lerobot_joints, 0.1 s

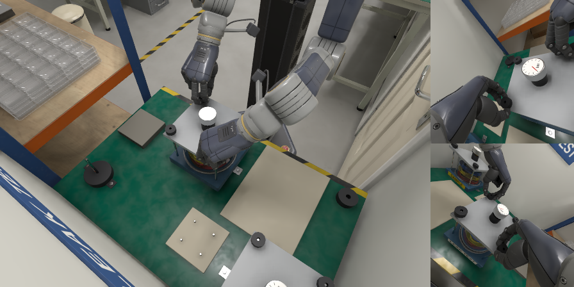R joints -32 -4 -13 114 -24 -75 34, 369 -5 162, 7 2 -100, 98 16 7, 14, tips 18 31 123, 23 55 124, 7 65 126, -10 41 56, -22 41 51. L joints 5 20 -2 88 33 -82 -51, 514 129 161, 5 -5 -100, -64 77 -7, 16, tips 16 -30 124, 24 -65 126, 6 -56 124, -10 -41 57, -21 -41 52. Torso joints 718. Base. Camera 761 304 691, -44 -32 -84, -56 83 -2
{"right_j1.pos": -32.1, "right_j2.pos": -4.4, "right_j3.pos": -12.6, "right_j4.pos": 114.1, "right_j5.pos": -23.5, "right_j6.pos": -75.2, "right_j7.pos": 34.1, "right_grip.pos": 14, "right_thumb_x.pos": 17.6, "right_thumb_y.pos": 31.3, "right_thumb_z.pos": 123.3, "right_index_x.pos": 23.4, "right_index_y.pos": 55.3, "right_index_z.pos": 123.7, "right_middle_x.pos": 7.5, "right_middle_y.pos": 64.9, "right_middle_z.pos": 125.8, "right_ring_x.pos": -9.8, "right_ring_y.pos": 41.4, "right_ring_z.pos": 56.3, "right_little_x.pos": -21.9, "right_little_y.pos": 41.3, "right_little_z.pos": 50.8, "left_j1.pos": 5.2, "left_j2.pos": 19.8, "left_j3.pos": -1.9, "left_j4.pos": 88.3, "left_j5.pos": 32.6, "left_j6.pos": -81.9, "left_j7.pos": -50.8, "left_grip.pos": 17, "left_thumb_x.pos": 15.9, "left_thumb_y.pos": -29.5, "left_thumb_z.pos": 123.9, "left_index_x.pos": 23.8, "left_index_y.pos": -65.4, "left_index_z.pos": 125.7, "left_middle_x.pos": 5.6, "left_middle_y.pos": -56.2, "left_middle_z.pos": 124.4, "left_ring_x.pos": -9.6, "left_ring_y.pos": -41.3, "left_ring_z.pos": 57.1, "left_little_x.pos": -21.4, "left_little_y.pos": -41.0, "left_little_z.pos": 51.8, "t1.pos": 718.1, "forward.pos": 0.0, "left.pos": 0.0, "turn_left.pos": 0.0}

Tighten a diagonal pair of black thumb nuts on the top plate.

{"right_j1.pos": -35.9, "right_j2.pos": 2.9, "right_j3.pos": -17.9, "right_j4.pos": 107.8, "right_j5.pos": -36.7, "right_j6.pos": -92.6, "right_j7.pos": 61.3, "right_grip.pos": 0, "right_thumb_x.pos": 17.6, "right_thumb_y.pos": 46.3, "right_thumb_z.pos": 118.3, "right_index_x.pos": 22.6, "right_index_y.pos": 52.7, "right_index_z.pos": 122.9, "right_middle_x.pos": 5.5, "right_middle_y.pos": 46.9, "right_middle_z.pos": 117.8, "right_ring_x.pos": -9.8, "right_ring_y.pos": 43.4, "right_ring_z.pos": 55.3, "right_little_x.pos": -21.7, "right_little_y.pos": 41.7, "right_little_z.pos": 50.3, "left_j1.pos": 8.3, "left_j2.pos": 28.2, "left_j3.pos": -4.2, "left_j4.pos": 76.9, "left_j5.pos": 42.2, "left_j6.pos": -94.2, "left_j7.pos": -72.5, "left_grip.pos": 0, "left_thumb_x.pos": 12.0, "left_thumb_y.pos": -47.4, "left_thumb_z.pos": 118.1, "left_index_x.pos": 21.9, "left_index_y.pos": -50.3, "left_index_z.pos": 120.8, "left_middle_x.pos": 6.2, "left_middle_y.pos": -51.0, "left_middle_z.pos": 121.6, "left_ring_x.pos": -10.4, "left_ring_y.pos": -42.0, "left_ring_z.pos": 55.9, "left_little_x.pos": -21.3, "left_little_y.pos": -41.6, "left_little_z.pos": 51.4, "t1.pos": 718.1, "forward.pos": 0.2, "left.pos": 0.0, "turn_left.pos": 0.0}
